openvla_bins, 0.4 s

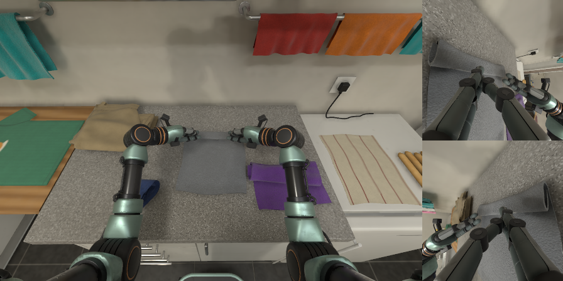R 72 -29 730, -68 -10 73, 62 45 64, 0, tips 0 21 141, 12 20 157, -12 23 158. L -51 -32 730, 72 -10 69, 59 -44 -68, 0, tips 0 -22 141, 12 -24 158, -12 -23 158. Base. Head 0 50. Camera 778, 0 -64 -77

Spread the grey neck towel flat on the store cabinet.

131 122 128 148 133 74 0 128 127 128 128 128 128 128 125 127 126 121 129 149 123 178 0 128 129 128 128 128 127 128 127 129 128 128 128 128 128
